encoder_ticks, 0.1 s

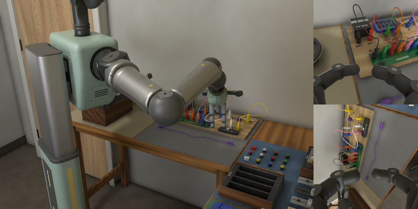R joints 110 101 -103 129 -53 8 -103, 477 -348 284, 55 44 -71, -48 -52 -70, 16, tips 0 -18 129, 23 102 130, 0 16 131, -23 102 129. L joints 69 46 -106 133 -22 -89 -145, 508 141 148, 84 6 -54, 6 -100 -1, 16, tips 0 18 129, 23 -103 129, 0 -16 131, -23 -102 129. Torso joints 779. Base. Camera -449 -1267 849, 51 76 -40, 82 -56 -3
3302,3198,874,3518,1448,2140,881,16,0,-18,129,23,102,130,0,16,131,-23,102,129,2836,2573,841,3562,1793,1036,394,16,0,18,129,23,-103,129,0,-16,131,-23,-102,129,779,0,0,2048

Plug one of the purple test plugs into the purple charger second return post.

3302,3197,875,3518,1447,2140,882,16,0,-18,129,23,103,129,0,17,131,-23,102,129,2809,2568,858,3592,1824,993,353,17,0,18,129,23,-103,129,0,-17,131,-23,-102,129,778,0,0,2048
